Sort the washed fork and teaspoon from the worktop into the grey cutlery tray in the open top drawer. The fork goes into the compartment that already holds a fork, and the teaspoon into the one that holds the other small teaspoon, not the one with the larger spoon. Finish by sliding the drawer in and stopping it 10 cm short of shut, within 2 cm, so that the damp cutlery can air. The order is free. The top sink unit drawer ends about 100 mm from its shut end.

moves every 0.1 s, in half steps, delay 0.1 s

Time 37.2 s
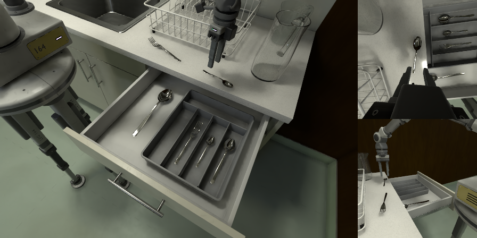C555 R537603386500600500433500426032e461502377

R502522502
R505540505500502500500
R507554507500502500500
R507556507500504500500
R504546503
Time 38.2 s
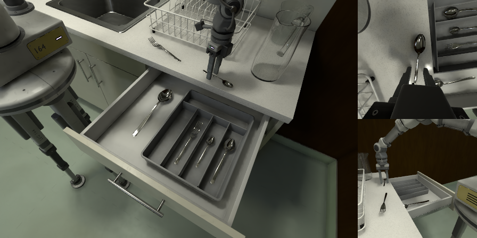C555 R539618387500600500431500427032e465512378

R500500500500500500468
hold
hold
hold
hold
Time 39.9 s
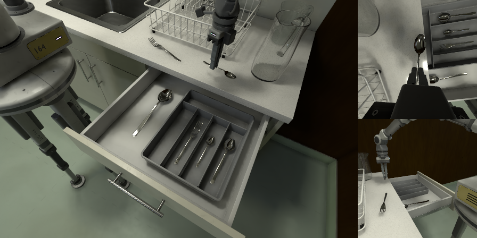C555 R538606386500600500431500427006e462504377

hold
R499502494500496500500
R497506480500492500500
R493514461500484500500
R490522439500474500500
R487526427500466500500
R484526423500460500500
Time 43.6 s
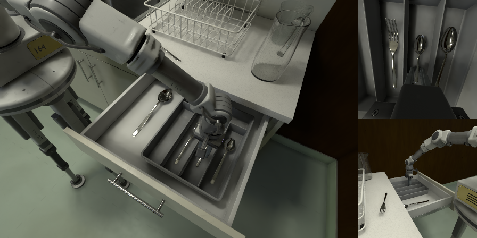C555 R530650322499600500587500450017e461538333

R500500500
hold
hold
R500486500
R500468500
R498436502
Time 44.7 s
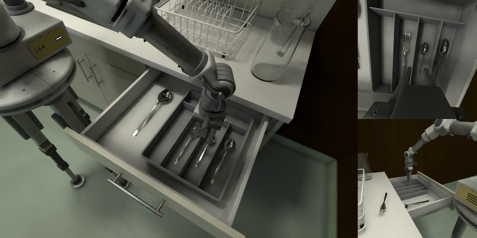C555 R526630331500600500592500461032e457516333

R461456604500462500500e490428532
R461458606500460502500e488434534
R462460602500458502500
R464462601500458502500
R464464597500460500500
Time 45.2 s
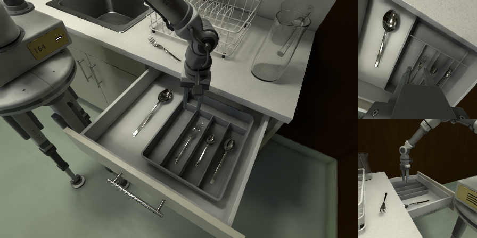C555 R517620356500600500600500495032e455500341

R466466599500460500500
R466470595500460500500
R466470599502460502500
R466470601500460502500
R465470607500460500500
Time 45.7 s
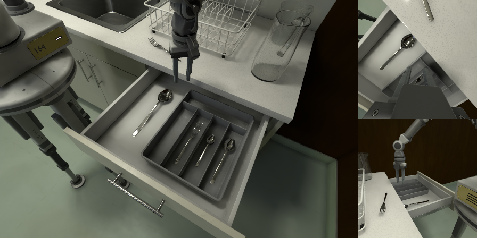C555 R508612380500600500596500529032e453491351

R465472609500460500500
R467472609500460500500
R468474611500460502500
R469476609500460502500
R474480594500466500500
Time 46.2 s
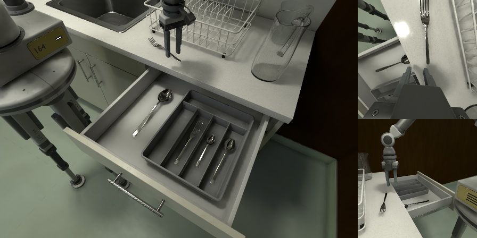C555 R500605408500600499580500560032e452487363

R481484575502472500500
R488490548502482500500
R493494527
R497498510500498500500
hold
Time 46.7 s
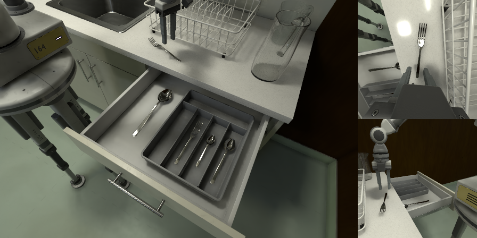C555 R497603419500600500571500570032e452486368

hold
hold
R500510500
R500522502
R501540506
R501554508
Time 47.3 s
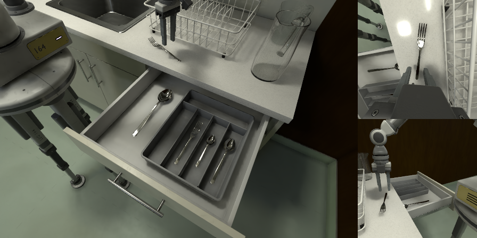C555 R497607420500600500571500571032e454489369

R501558506
R501550504
R498536502
R498526500
hold
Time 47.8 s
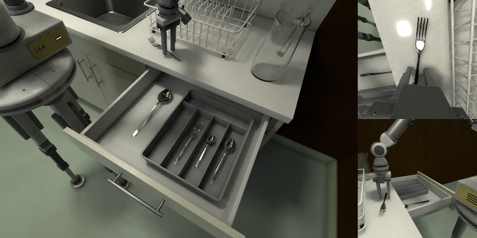C555 R497618421500600500571500570032e458495372

R500506500
hold
R500500500500500500468
hold
hold
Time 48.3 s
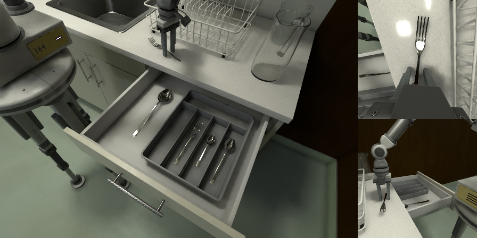C555 R497618421500600500571500570017e458495372

hold
hold
hold
R500494500
R500484498
R498468496
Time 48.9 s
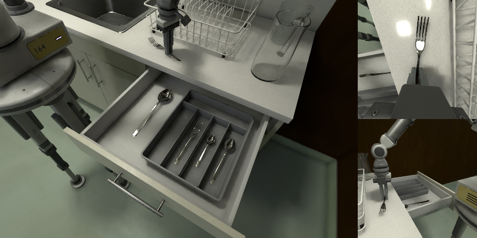C555 R497617420500600500571500570008e458495372

R495450493
R495444493
R497454492
R498474496
hold
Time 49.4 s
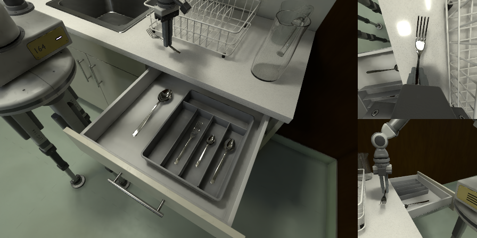C555 R496607419500600500571500570008e453488369

hold
hold
R502500488500506500500
R504500471500512500500
R507502443500520500500
R508502420500528500500
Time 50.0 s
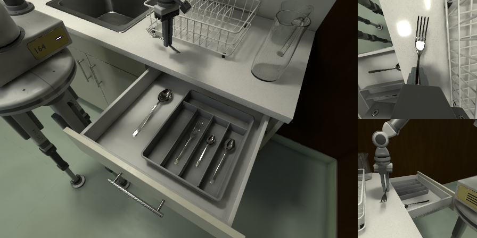C555 R496606415500600500575500567008e453487366

R509504400500536500500
R510506392500538500500
R510508388500540502500
R510508388500540500500
R508510388500540500500
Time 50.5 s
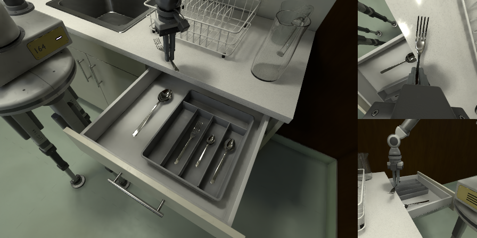C555 R499608390500600500591500541008e449484354

R508512388500540500500
R509516394500540500500
R511520400498540500500
R516526407498538500500
R520532407500538500500
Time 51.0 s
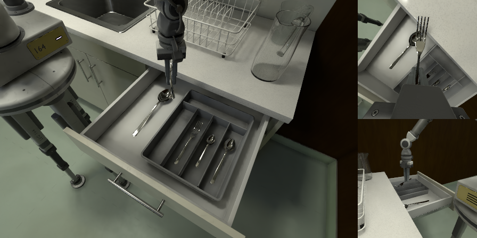C555 R501612364500600500600500507008e447486343

R523538410500540500500
R526542416500540498500
R528548420500540498500
R532552421500538500500
R535554425500538500500
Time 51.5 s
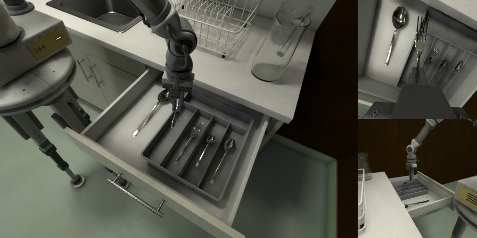C555 R508622343500600500596500474008e451497335

R534560431500538500500
R526574448500528498500
R516588466498516498500
R508588485498506498500
R505576493
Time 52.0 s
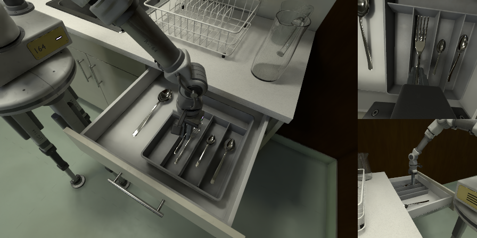C555 R514640329500600500588500452008e457516331

R502554498
R500536502500500500510
R500516502
hold
hold
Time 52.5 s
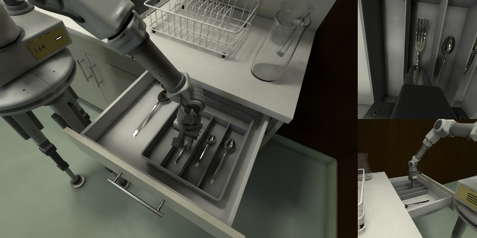C555 R515651329500600500587500451018e459522331

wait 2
R500486500
R500466500
R498436496
R493418491e472436483
R480420470e462436473
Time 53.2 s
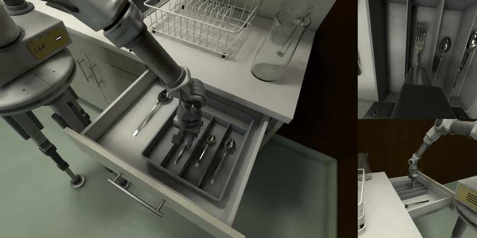C555 R514642329500600499587500451018e456513330

R465438446e457446463
R450454424e452456456
R440462411e445462448
R435468403e443468447
R435472401
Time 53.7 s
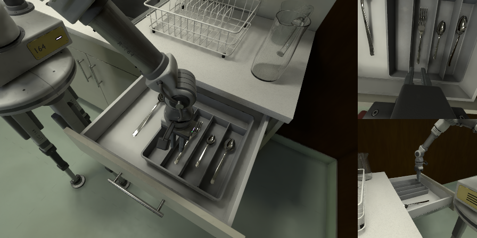C555 R504628312500600499587500451018e443502319

R435476401
R433484404
R434498406
R434518410
R440548421
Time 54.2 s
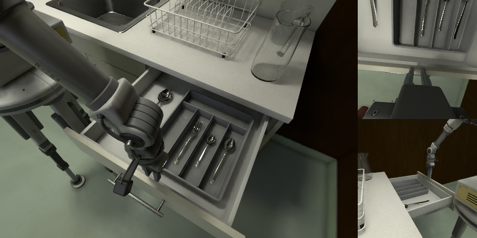C555 R488625288500600500587500451018e430500307

R445572432
R453590444
R462592456
R477574475
R491552493500502500500
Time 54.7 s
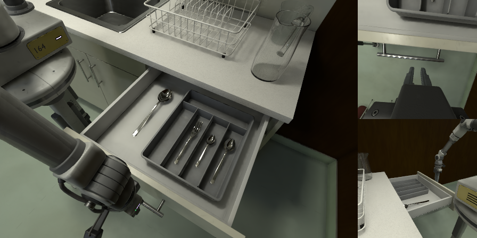C555 R476643274500600500587500451018e427515298

R508528517
R521514536
R526504545
R526500547
R536500562
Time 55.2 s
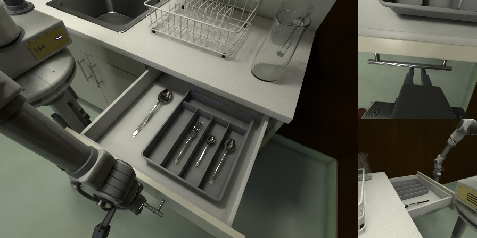C555 R478649279500600500587500450018e432517301

R554500592
R564500611
R565500613
R565500613
R565500615
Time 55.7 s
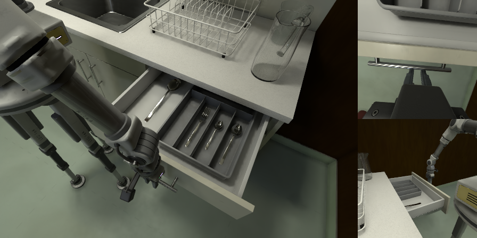C555 R490649300500600499587500451018e445515314

R567500616
R565500617
R565500615
R565500615
R565500615
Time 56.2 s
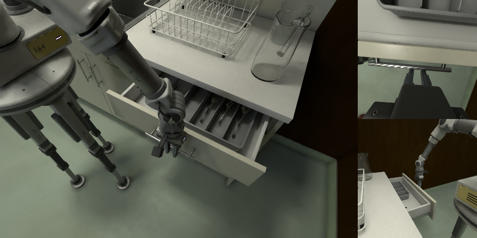C555 R505649327499600499587500451018e457516331

R562500611
R557500600
R547500585
R534500560
R523500541
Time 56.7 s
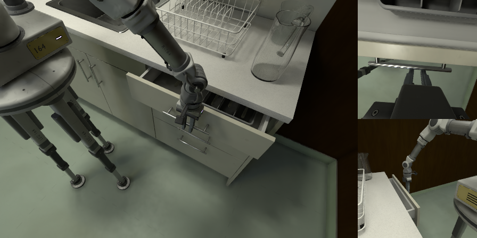C555 R518649349499600499587500451018e464520345

R511500523
hold
hold
hold
R495500493
R488498481500500500540
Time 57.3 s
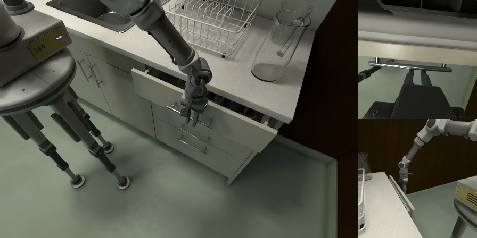C555 R520649353500600500587500451018e464521346

R476496455500500500540
R466490436500500500540
R461470430500500500540
R464448436500500500534
R469432447
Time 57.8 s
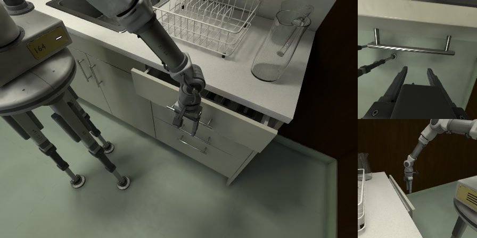C555 R514646342500600500587500451060e460516339

R475430459
R484442472
R490462483
R495482493
hold
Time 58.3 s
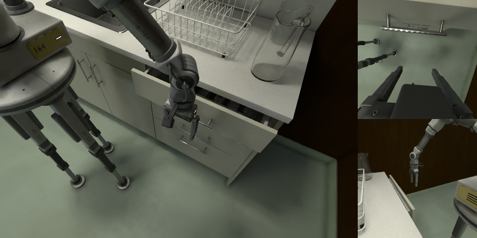C555 R509632333500600500587500451080e453503333

hold
hold
hold
hold
hold
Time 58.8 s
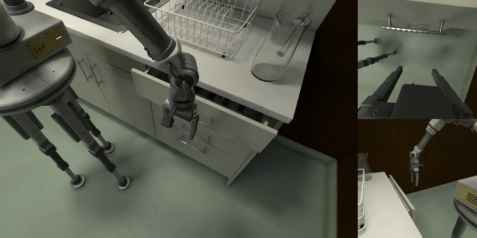C555 R508631333500600500587500451080e453503333

hold
hold
hold
hold
hold
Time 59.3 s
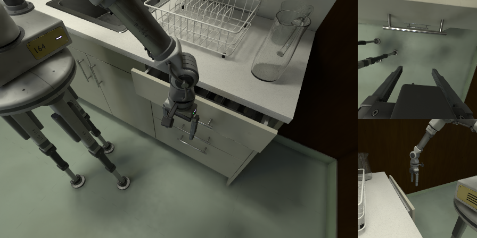C555 R508631333500600500587500451080e453503333

done
